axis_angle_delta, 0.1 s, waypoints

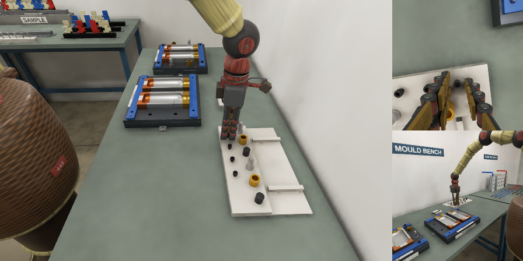R 684 158 45, -1 0 -100, 1 100 0, 22. Camera 629 -334 481, -7 74 -67, 100 9 -1

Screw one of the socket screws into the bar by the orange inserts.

position: 0.0 0.0 0.0; rotation: 0.84 -0.04 -0.54 0.2; gripper: 0.0
